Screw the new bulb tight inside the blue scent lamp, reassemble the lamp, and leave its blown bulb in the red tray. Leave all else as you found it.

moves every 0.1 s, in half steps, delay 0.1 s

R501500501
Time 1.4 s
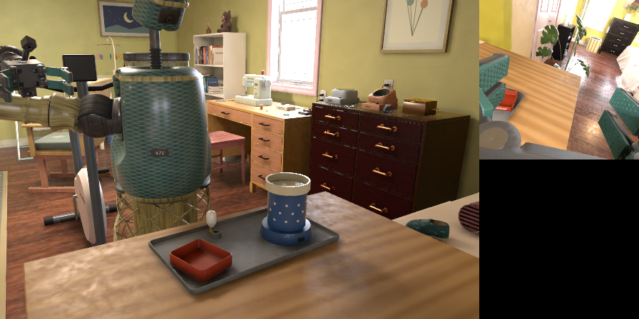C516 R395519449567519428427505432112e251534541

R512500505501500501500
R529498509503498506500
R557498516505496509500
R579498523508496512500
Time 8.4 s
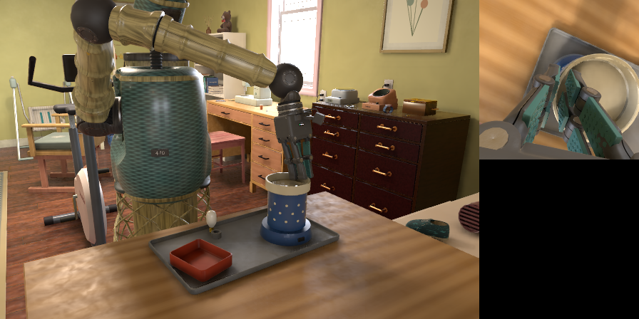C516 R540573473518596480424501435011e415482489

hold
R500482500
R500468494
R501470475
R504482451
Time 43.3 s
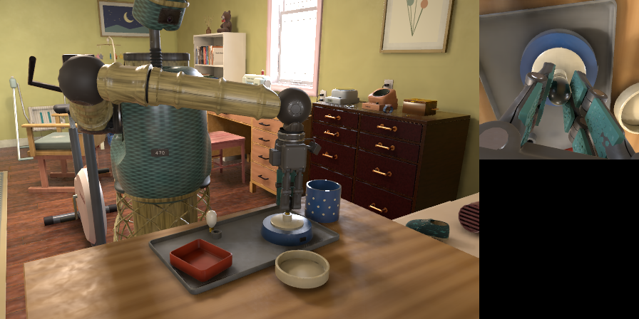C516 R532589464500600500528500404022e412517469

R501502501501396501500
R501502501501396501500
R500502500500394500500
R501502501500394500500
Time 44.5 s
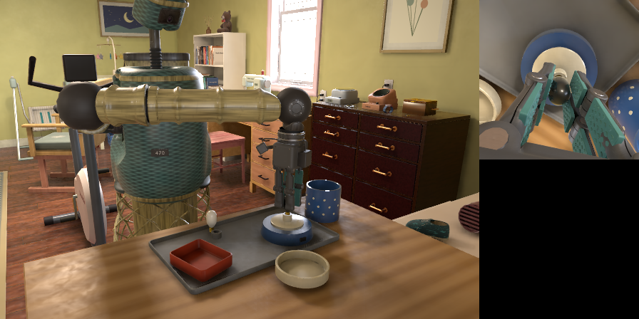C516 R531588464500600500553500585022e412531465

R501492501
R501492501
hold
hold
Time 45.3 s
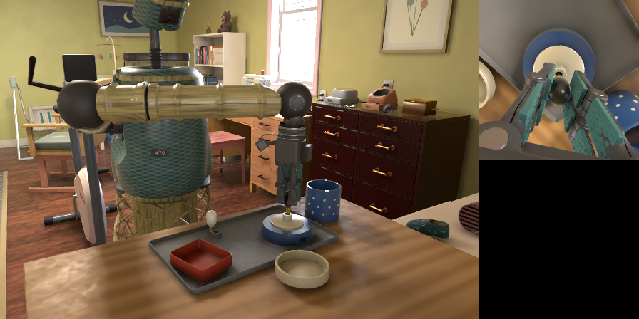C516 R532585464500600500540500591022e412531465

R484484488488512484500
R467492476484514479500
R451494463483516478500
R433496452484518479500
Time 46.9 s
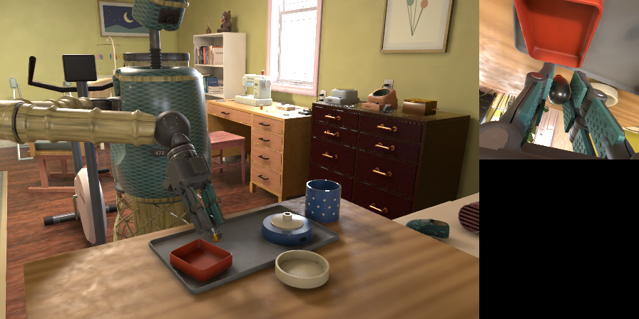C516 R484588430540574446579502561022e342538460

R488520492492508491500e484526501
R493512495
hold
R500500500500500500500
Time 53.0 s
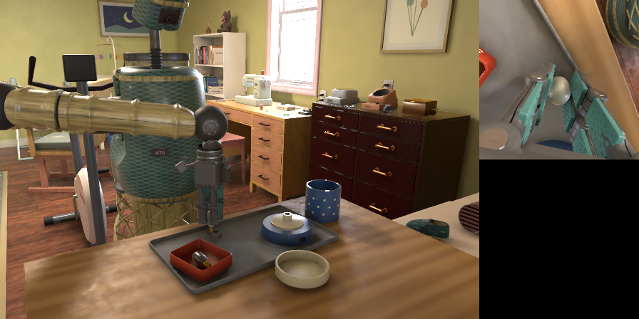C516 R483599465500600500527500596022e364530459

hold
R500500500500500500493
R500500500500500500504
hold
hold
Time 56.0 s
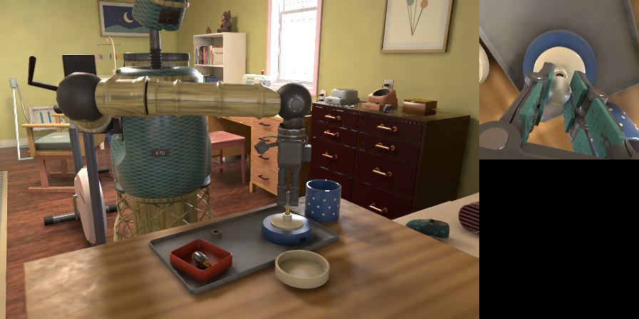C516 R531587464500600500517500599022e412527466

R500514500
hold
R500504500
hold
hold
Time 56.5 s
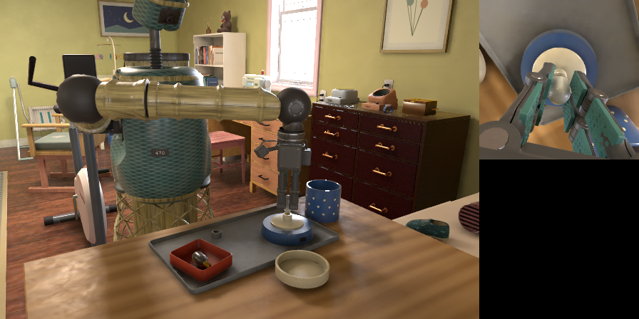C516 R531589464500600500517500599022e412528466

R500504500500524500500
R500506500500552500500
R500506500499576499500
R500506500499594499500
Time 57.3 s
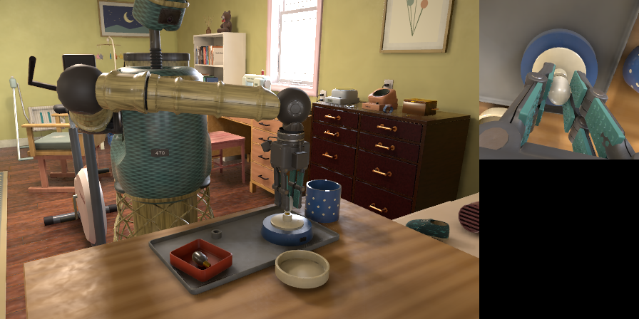C516 R531589464500600500592500539022e412522467

R499506499500604500500
R499506499499606501500
R499506499497608500500
R497508497497610500500
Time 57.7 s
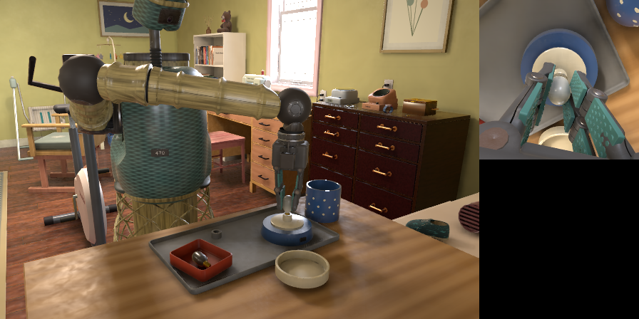C516 R532589464500600500593500463022e413517469

R496508498500608500500
R496508498500608500500
R496508498499608501500e509462519
R496508498499608501500e510460520
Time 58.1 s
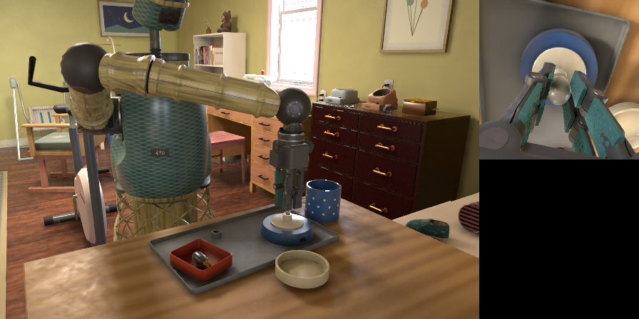C516 R532589464500600500537500407022e413511472

R496508498499608501500e512460522
R496508498499608501500
R496508498499608501500
R496508498499608501500
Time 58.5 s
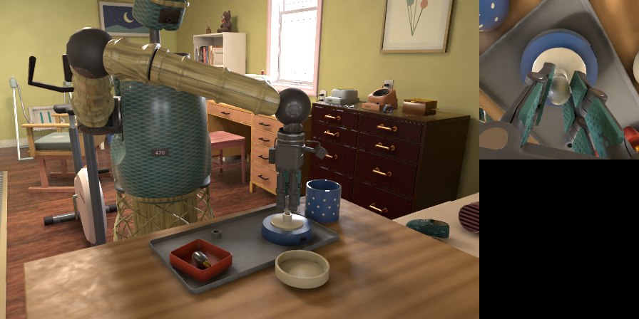C516 R532589464501600501459501409022e415502476

R496508498499608501500
R496508498499608501500
R496508498499608501500e525456540
R496508498499608501500
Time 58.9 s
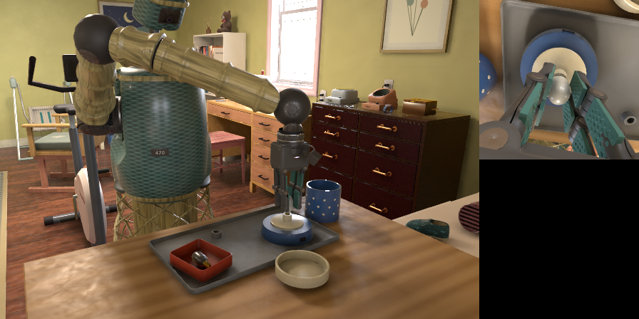C516 R532589464501600501406501467022e418494482

R496508498497608503500
R496508498499608501500
R496508498499608501500
R496506498498608504500
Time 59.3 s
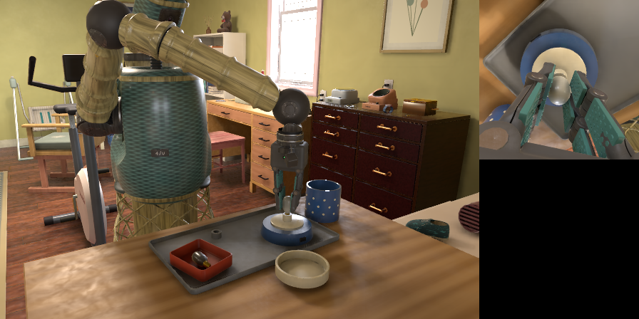C516 R532589464501600501411501545022e423485490

R496506498498594504500e522478531
R496504498499572501515e501502499
R496502498499544501500e491512484
R497502497500520503500
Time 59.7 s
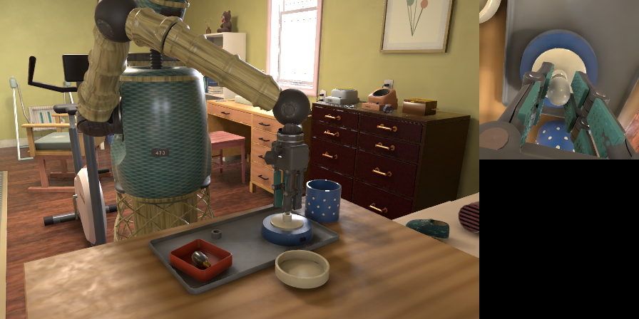C516 R531589464501600500453500588034e426481495

R501498501
R501500501500500500500
R500500500500482500500e483520475
R500500500500458500500e473536457
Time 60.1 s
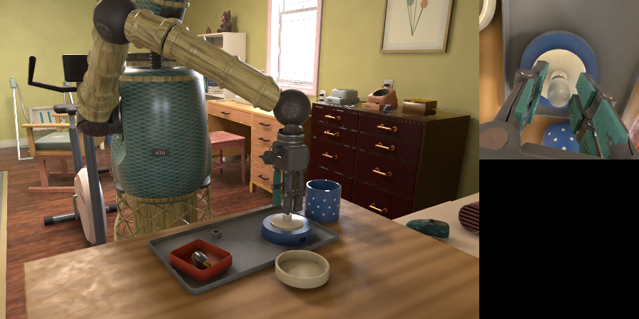C516 R531589464500600500456500590037e426482494

R500500500501430499500
R501498501501408501500
R501500501500398500500
R500502500500394500500
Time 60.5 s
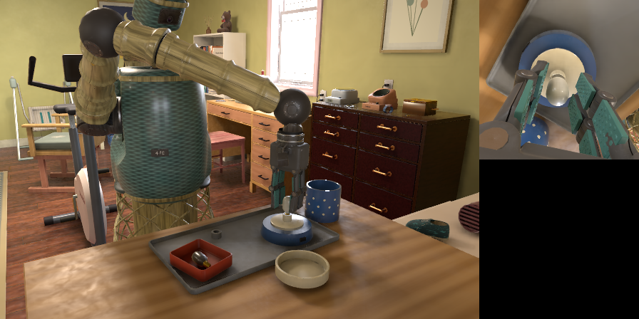C516 R531589464500600500414500551037e421490485

R500500500501394501500
R501498501501394501500
R501500501501394499500
R501502501501394499500
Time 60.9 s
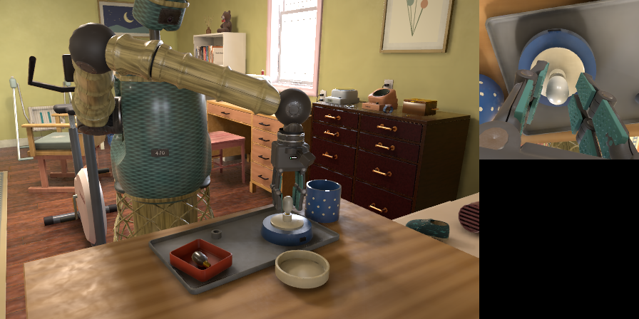C516 R531589464500600500403500474037e417499478

R500500500501396501500
R501500501501396501500
R501500501500394500500
R500500500500394500500e492528485
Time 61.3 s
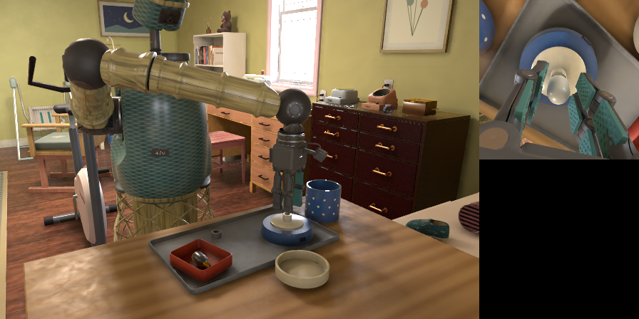C516 R531589464500600500451500413037e414508473

R500500500500394500500
R500502500501394501500
R500500500501394501500
R500500500500394500500
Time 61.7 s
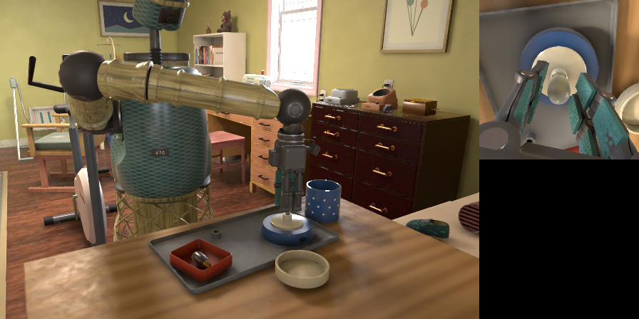C516 R531589464500600500528500404037e413515470

R501498501500394500500
R500500503501394501500
R500500500501396501500
R500500500500394500500
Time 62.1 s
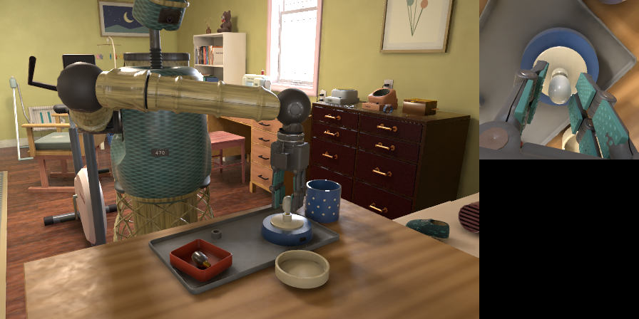C516 R531589464500600500589500454037e412521467

R500500500500396500500
R501500501501398501500
R501500501501398501500
R501500501500400500500
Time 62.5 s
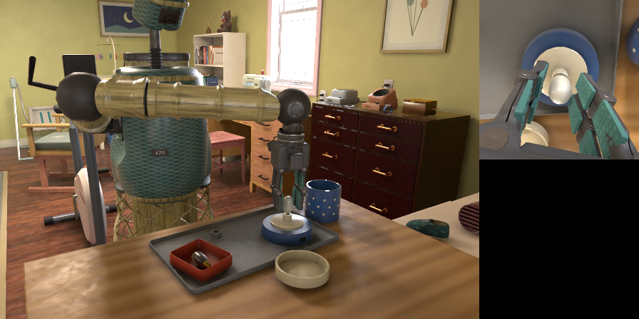C516 R531589464500600500596500530037e411527466

R500500500500400500500
R499500501500398500500
R501500501500408500500
R500500500500424500500
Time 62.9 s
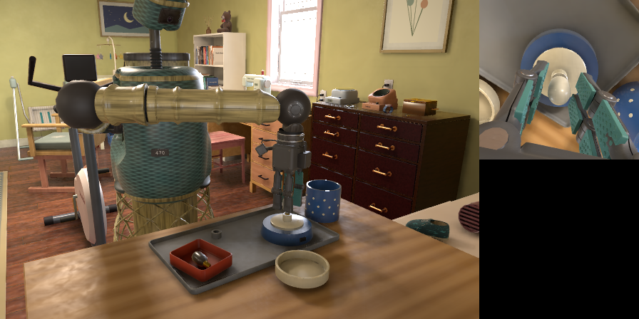C516 R531589464500600500549500587037e411531465

R500500500500448500500
R500500500500476500500
hold
hold
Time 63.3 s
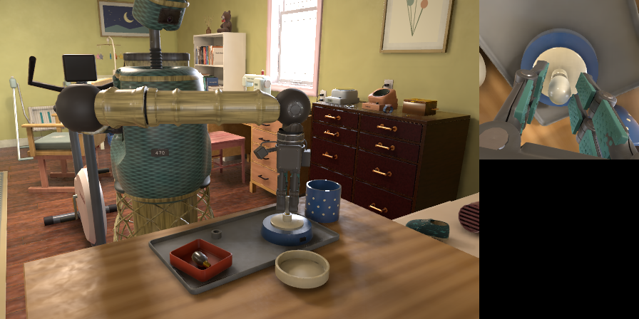C516 R531589464500600500520500598037e411533464

R500500500500500500480
hold
hold
hold
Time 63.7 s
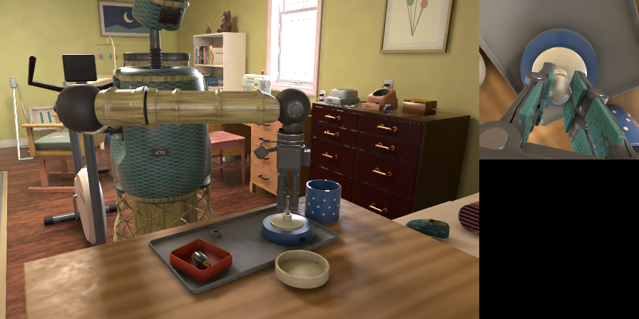C516 R531589464500600500519500598022e411533464

R500500500500504500500
R500502500500522500494
R500502500500546500500
R500504500500572500500
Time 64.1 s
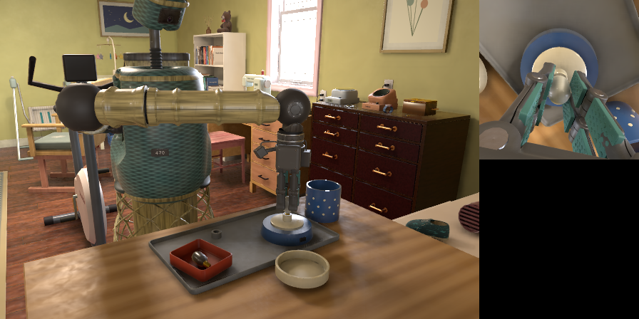C516 R531589464500600500531500595022e411532464

R500506500500592500500
R500506500500600500500
R500506500500600500500
R500506500500602500500
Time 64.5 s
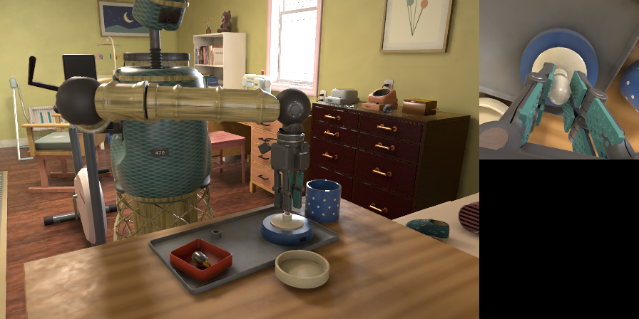C516 R531589464500600500584500554022e411529465

R500506500500602500500
R500506500500602500500
R500506500499602501500
R500506500499602501500
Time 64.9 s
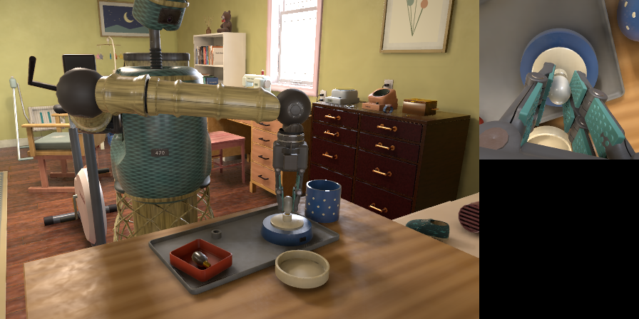C516 R531589464500600500598500481022e412524466

R499508501499602499500
R497508500497602500500
R499508499499604501500
R499508499499606501500
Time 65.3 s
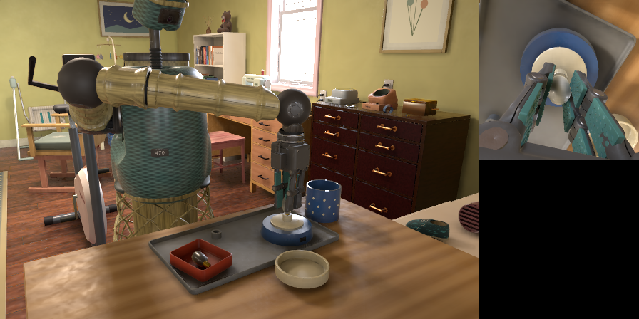C516 R531589464500600500557500418022e412519468

R497508500497606500500
R497508500497608500500
R499508499499606501500
R497508500499606501500
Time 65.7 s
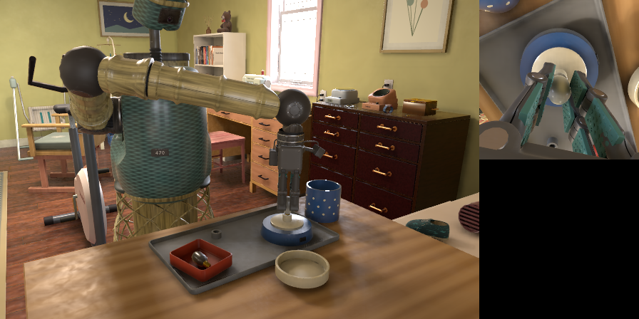C516 R531589464500600501480501402022e413513471

R497508500499608501500
R497508500499606501500
R497508500499606501500
R497508500499608501500
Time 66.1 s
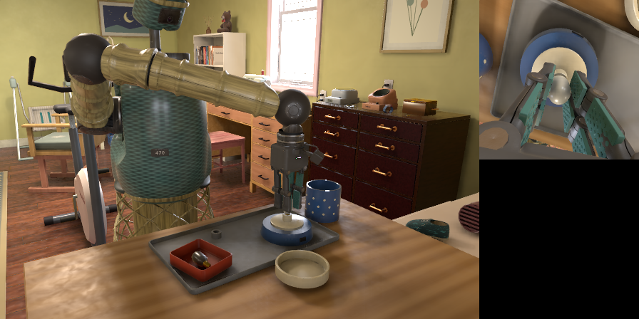C516 R531589464501600501416501446022e414505474

R497508500499608501500
R497510500499606501500
R496510498499606501500
R496508498499606501500
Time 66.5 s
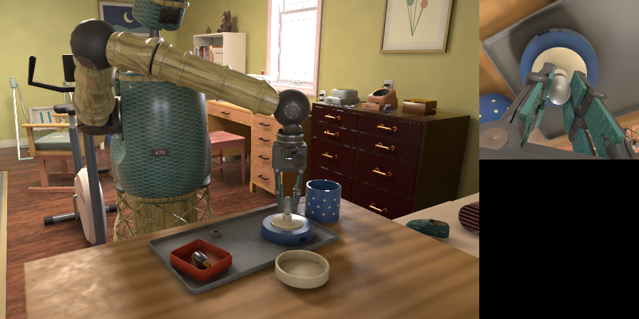C516 R531589464501600501403501523022e417497479

R496508498498608504500
R496506498498598504500
R496504498499578501500
R496504498499554501515
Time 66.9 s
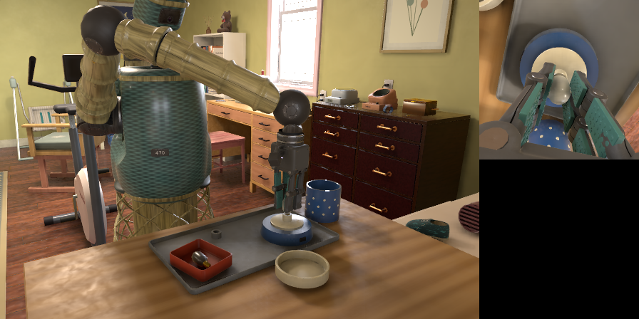C516 R532589464501600500444500583022e421489486

R496504498500526503500
R499502499
R500500500499500501500
R500498500499488501500
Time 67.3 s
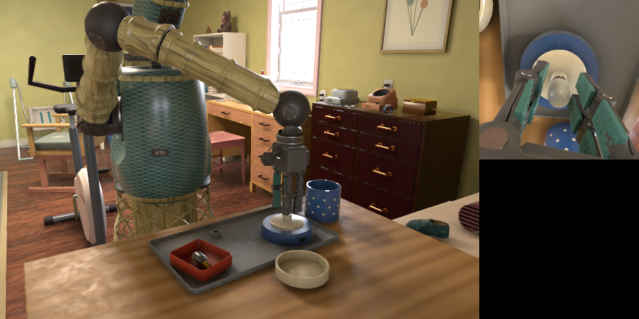C516 R531590464500600500460500592037e423487489

R500498500500466500500
R500500500500438500500
R501502501500414500500
R501500501501400501500
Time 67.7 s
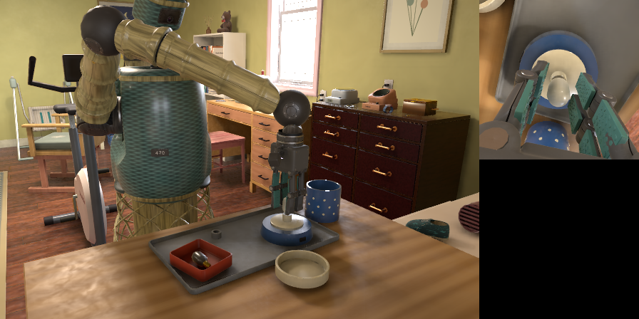C516 R531590464500600500432500573037e421489486

R500500500501394501500
R500500500500392500500
R500500500501394499500
R501500501503394500500
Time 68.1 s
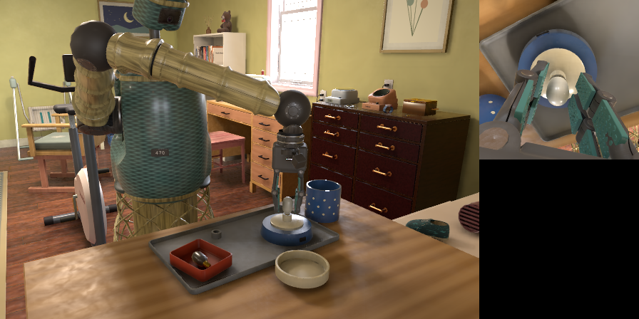C516 R531590464500600500400500502037e417498479

R501502501501394501500
R501500501500394500500e492530483
R500498500500394500500
R500498500500394500500
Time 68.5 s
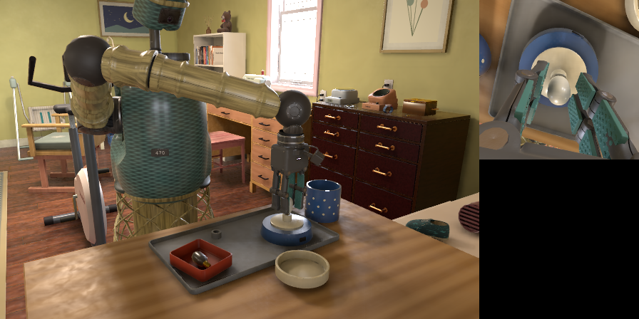C516 R531590464500600500429500430037e415506474

R501502501501392501500
R500502500501394501500
R500500500500394500500
R500498500500394500500
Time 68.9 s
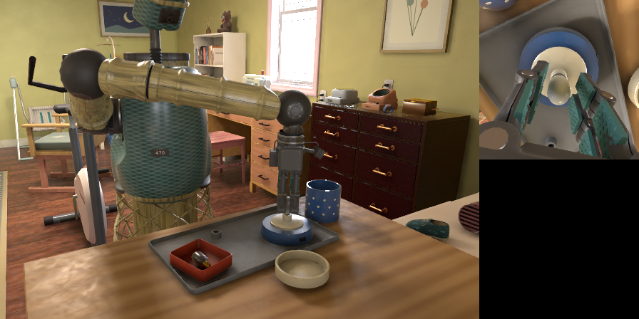C516 R531590464500600500501500400037e413514470

R499500501501394501500
R501500501501394501500
R501502501500396500500
R500500500500398500500
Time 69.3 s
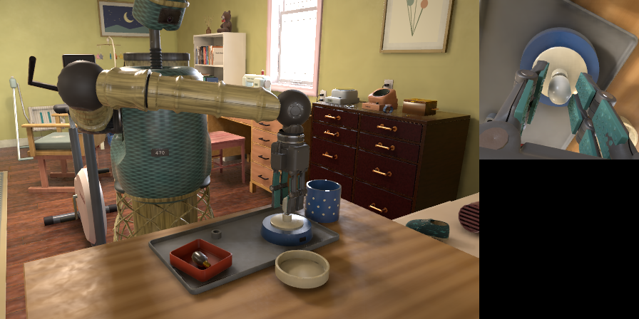C516 R531590464500600500573500431037e412520468

R500500500501398501500
R501500501501400501500
R501500501500400500500
R500500500500398500500
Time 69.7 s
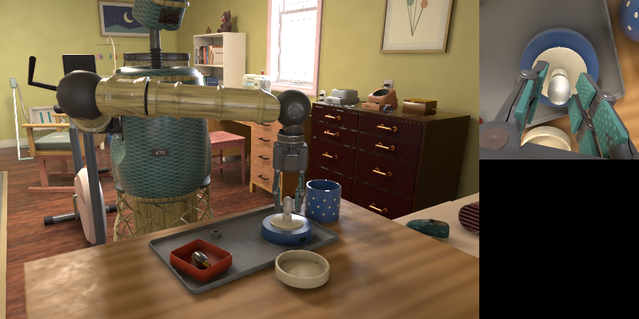C516 R531590464500600500600500501037e412526466

R500500500501398501500
R501500501501398501500
R500500503500398500500
R499500501500400500500
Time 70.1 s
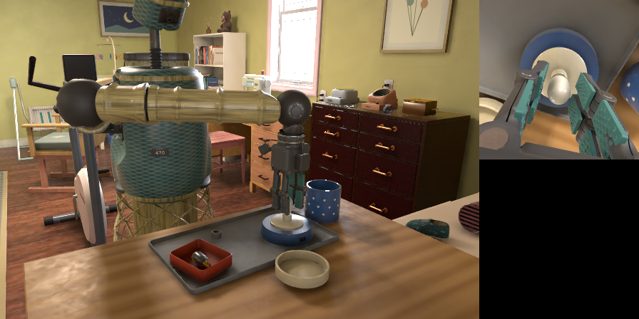C516 R531590464500600500571500570037e411530465

R500498500500416500500
R501500499500436500500
R500500500500462500500
hold
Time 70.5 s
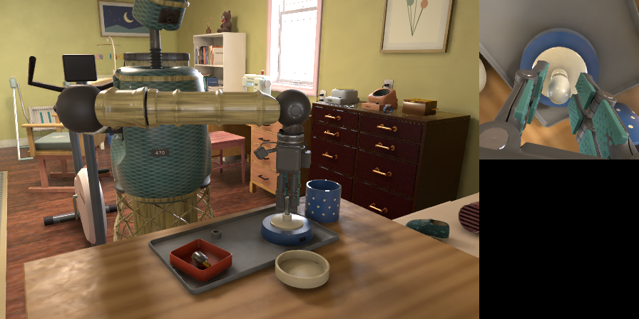C516 R531590464500600500522500598037e411533464

hold
R501500501500500500481
hold
R500500500
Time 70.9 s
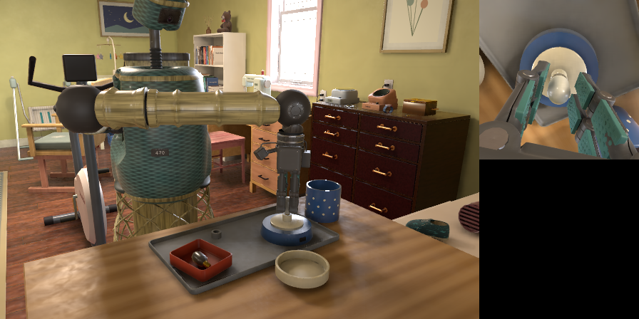C516 R531590464500600500519500598027e411533464

hold
R500500500500502500500
R500500500500522500495
R500502500500546500500
R500504500500570500500
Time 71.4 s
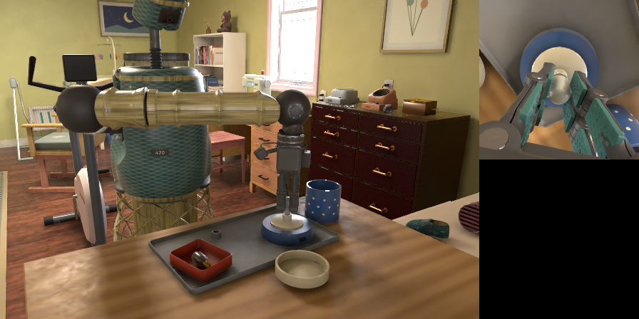C516 R531590464500600500526500597022e411533464

R500506500500588500500
R499506501499598501500
R499506501499602501500
R499508501500602500500
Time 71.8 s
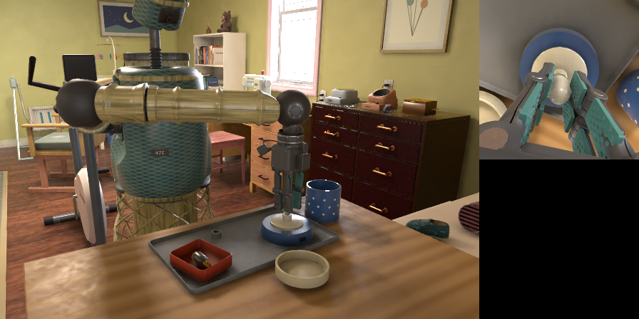C516 R531590464500600500577500564022e411530465

R500508500500600500500
R500508500500600500500e501488504
R500508500499600501500e501488504
R500508500500600500500
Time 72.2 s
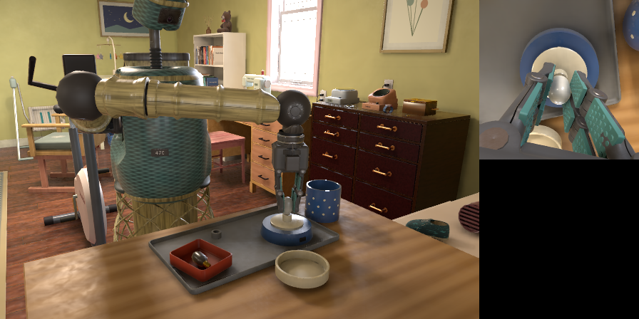C516 R531590464500600500600500493022e411526466

R500508500499602499500
R500508500499602501500
R500508500499600501500
R500508500499600499500
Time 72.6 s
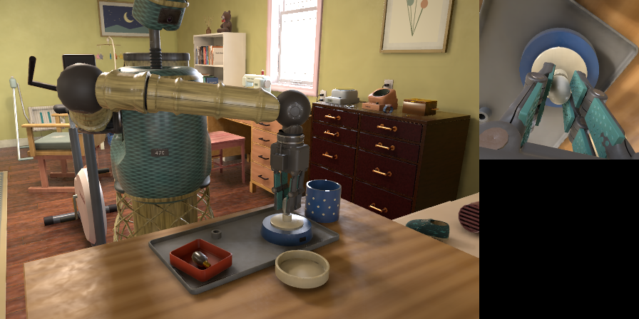C516 R531590464500600500567500426022e412521467

R500508500499602499500
R500508500499602501500
R500508500499602501500
R499506499500604500500
